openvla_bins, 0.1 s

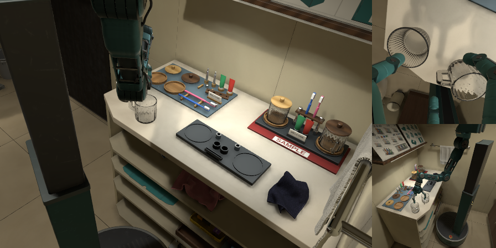R -223 -186 1290, -8 76 64, 64 53 -55, 110, tips 0 -63 152, 55 31 153, -55 32 152. Base. Camera 821, 8 -77 -63

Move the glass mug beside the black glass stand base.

137 137 119 130 111 114 189 128 128 128 128 128 128 128 128 128 128 128 128
